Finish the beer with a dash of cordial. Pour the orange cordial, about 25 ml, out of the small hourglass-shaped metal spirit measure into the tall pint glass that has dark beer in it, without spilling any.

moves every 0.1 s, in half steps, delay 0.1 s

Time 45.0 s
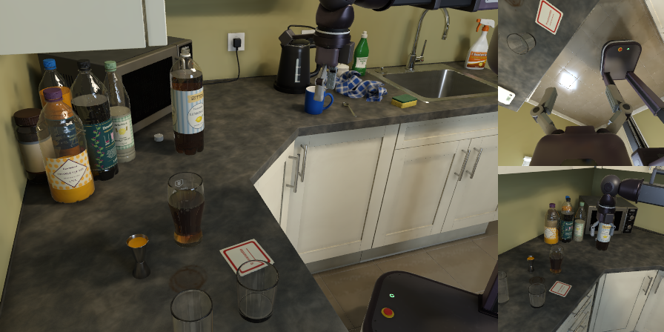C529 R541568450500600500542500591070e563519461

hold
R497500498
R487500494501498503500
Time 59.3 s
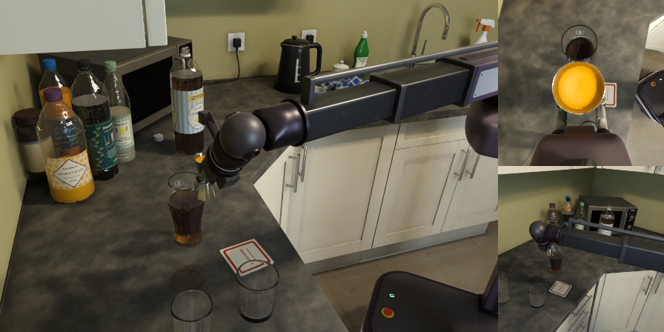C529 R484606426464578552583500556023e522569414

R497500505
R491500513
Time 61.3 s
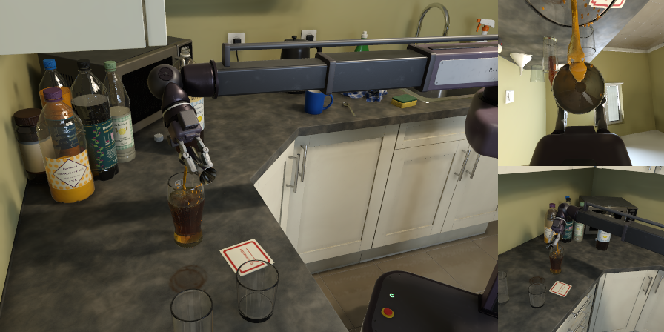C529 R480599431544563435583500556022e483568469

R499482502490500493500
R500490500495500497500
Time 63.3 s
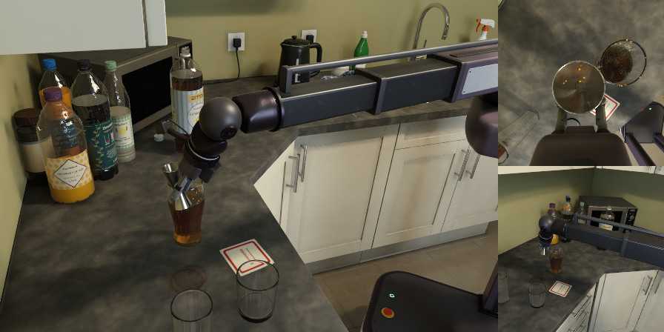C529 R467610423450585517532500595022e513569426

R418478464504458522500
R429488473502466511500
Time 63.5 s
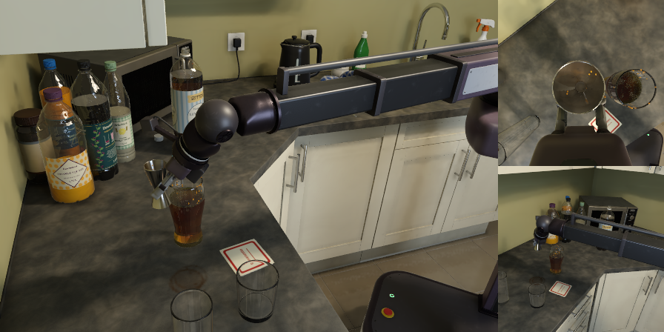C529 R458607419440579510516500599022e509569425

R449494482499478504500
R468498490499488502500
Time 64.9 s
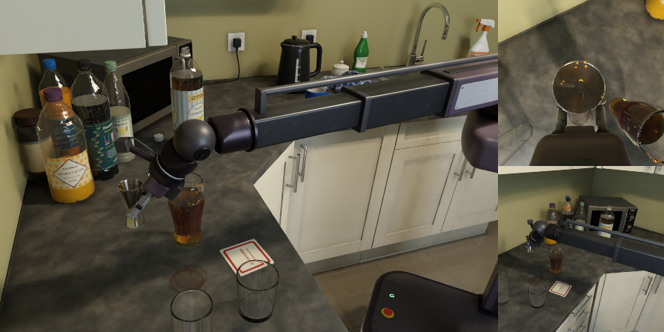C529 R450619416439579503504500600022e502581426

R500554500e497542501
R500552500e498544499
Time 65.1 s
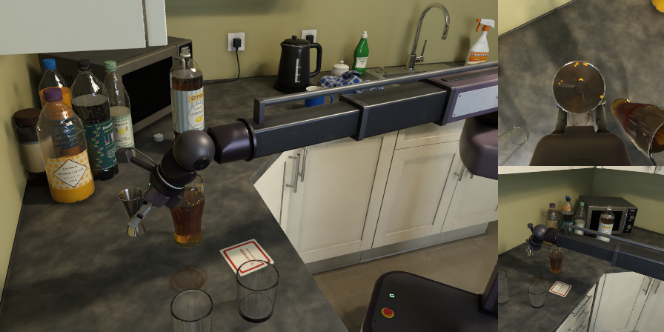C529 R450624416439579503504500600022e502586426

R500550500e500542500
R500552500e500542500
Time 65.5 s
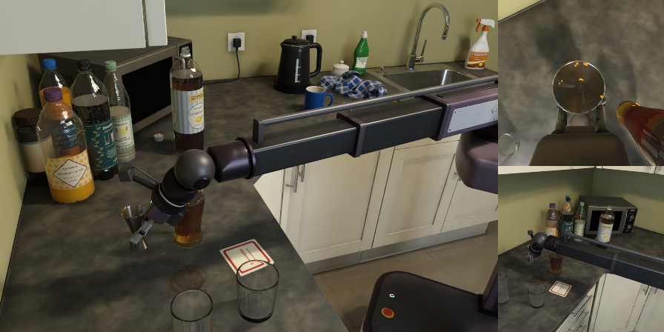C529 R450634416439579503504500600022e502596426

R500552500e500544500
R500550500e500542500
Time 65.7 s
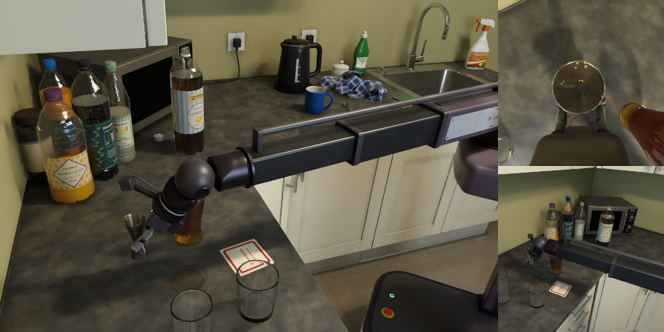C529 R450639416439579503504500600022e502601426

R500552500e500544500
R500548500e500544500
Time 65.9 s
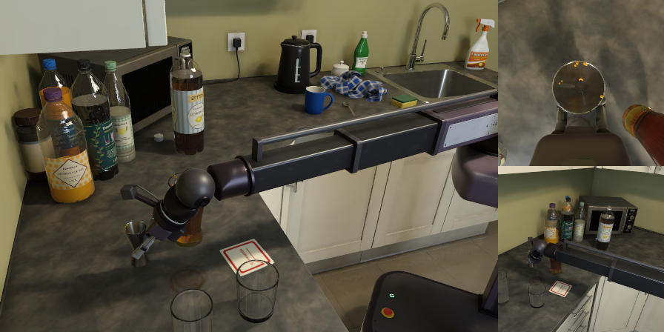C529 R450644416439579503504500600022e502606426

R500540500e504544501
R500526500e504530501
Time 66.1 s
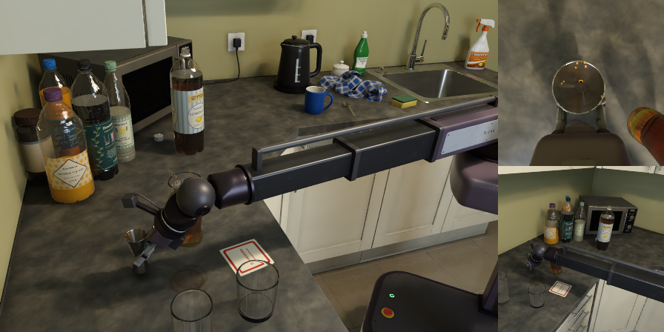C529 R450649416438578503504500600022e502611426

R500510500e502512501
hold
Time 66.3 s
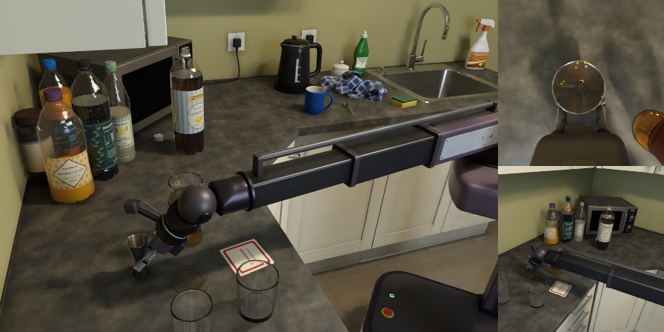C529 R450650416437578503504500600022e502612426

hold
R500500500500500500530
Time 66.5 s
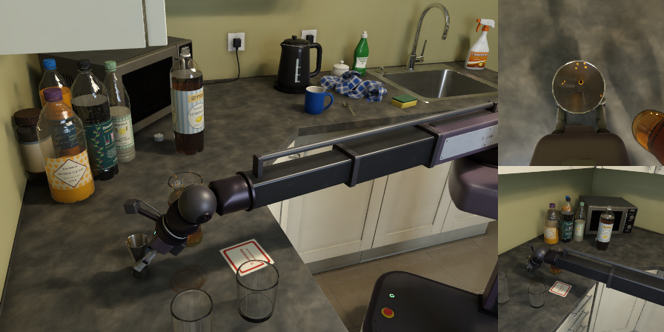C529 R450650416437578503504500600022e502612426

hold
hold
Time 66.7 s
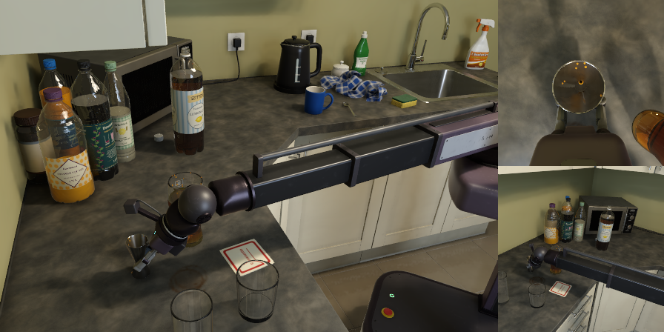C529 R450650416437578503504500600029e502612426

hold
hold
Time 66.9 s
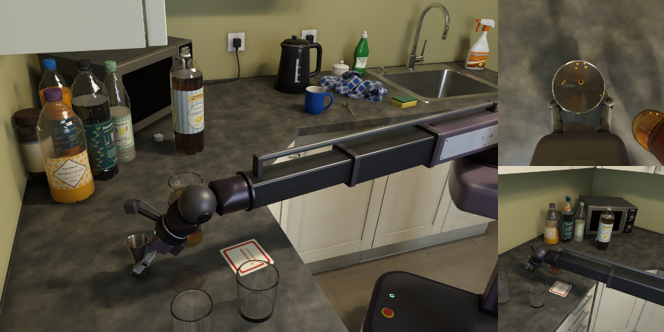C529 R450650416437578503504500600051e502612426

hold
R502500501500500500517
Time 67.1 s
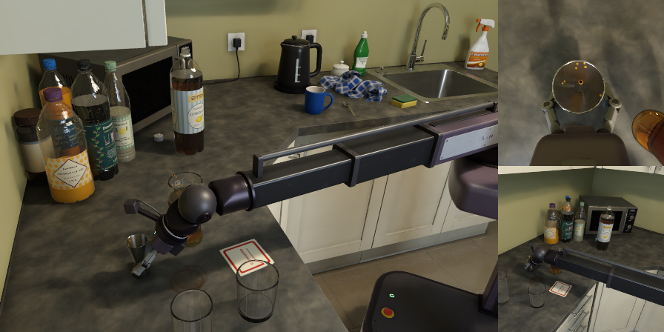C529 R450650416437578503504500600052e502612426

R509500501
R517500500
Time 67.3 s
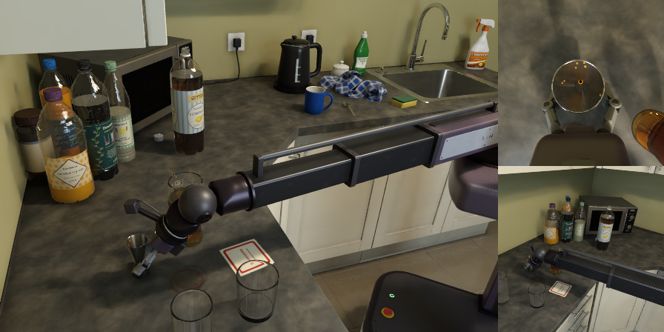C529 R451650416438578503504500600056e503612426

R536500498
R550500498
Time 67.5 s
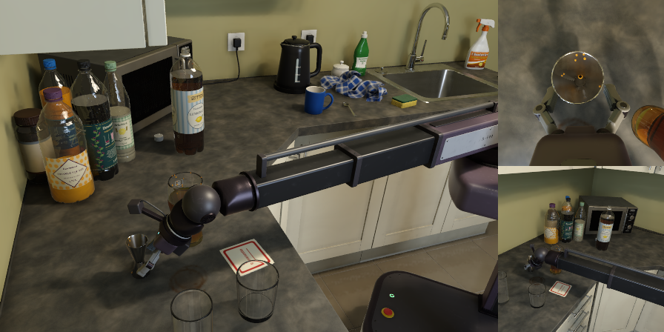C529 R454650416438578503504500600069e506612426

R559500499
R557500498
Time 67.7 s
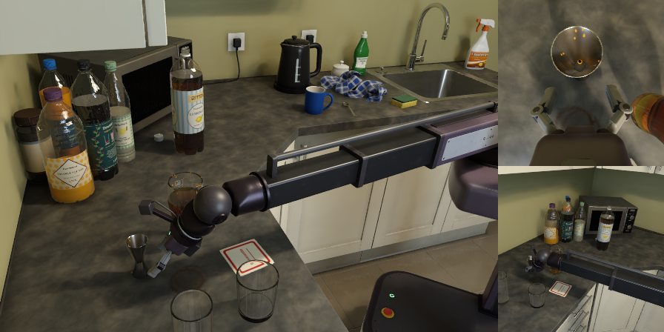C529 R460650416438578503504500600069e513612426

R544500496
R528500498
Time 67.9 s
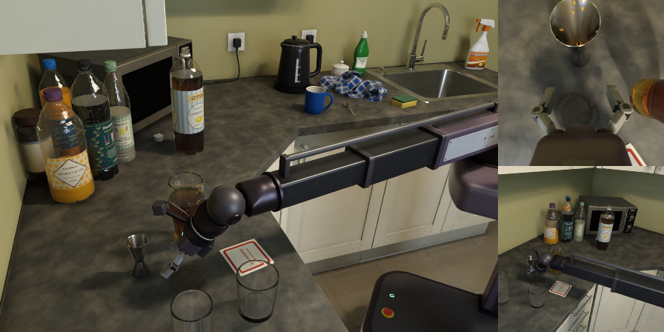C529 R466650415437578503504500600069e518612426

hold
hold
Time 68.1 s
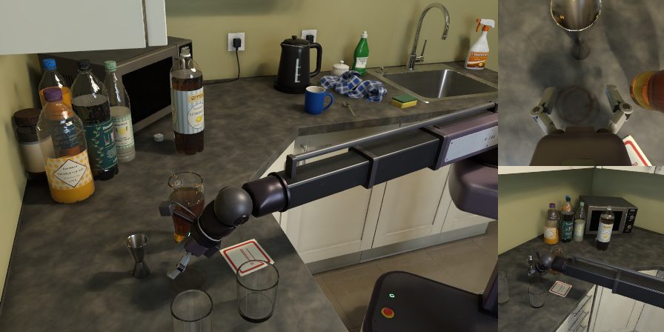C529 R467650415437578503504500600069e519612426

R500500500
hold
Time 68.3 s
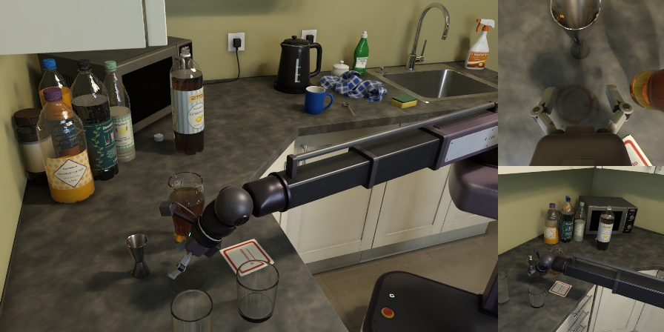C529 R467650415437578503504500600069e519612426

hold
hold
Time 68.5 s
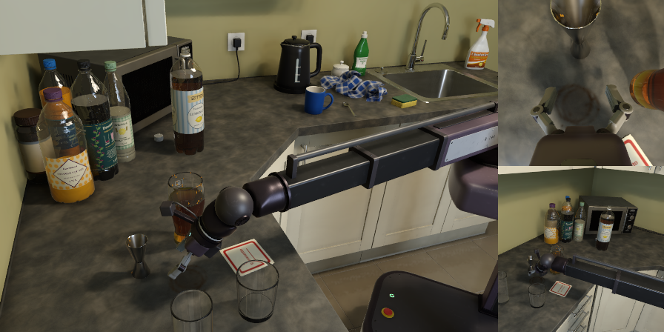C529 R467650415437578503504500600069e519612426

hold
hold
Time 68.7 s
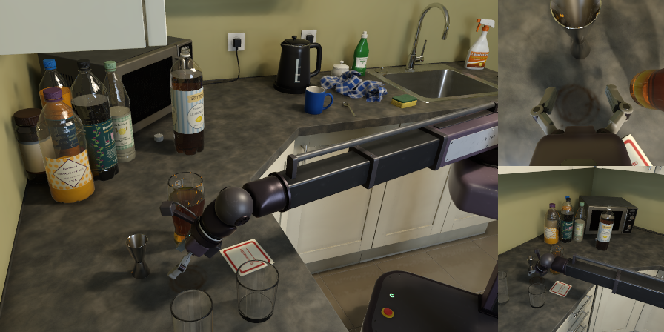C529 R467650415437578503504500600069e519612426

hold
hold
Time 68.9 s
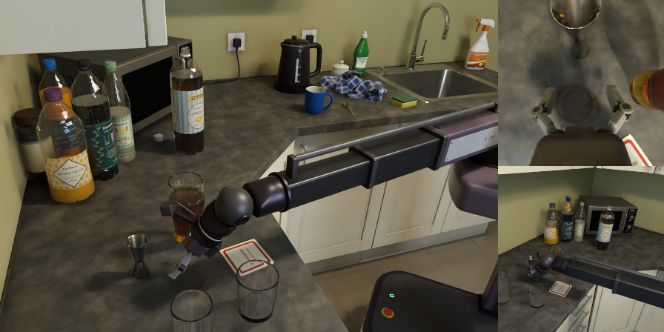C529 R467650415437578503504500600069e519612426

hold
hold
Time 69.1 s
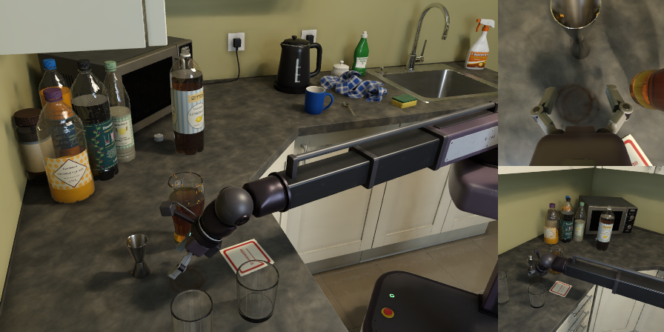C529 R467650415437578503504500600069e519612426

hold
hold
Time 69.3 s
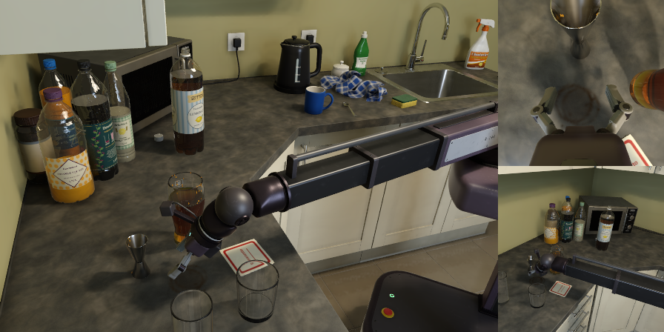C529 R467650415437578503504500600069e519612426

hold
hold
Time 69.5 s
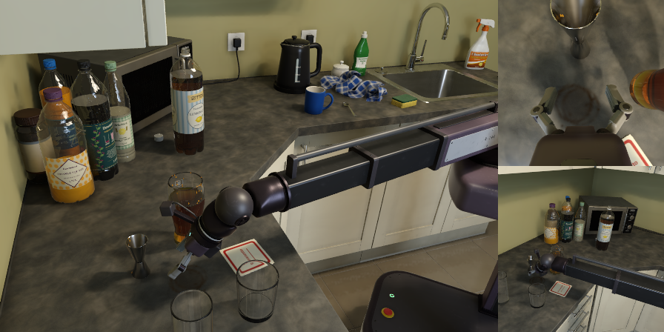C529 R467650415437578503504500600069e519612426

hold
hold
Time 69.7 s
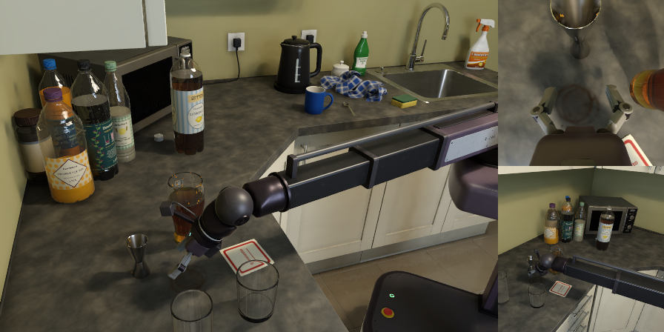C529 R467650415437578503504500600069e519612426

done
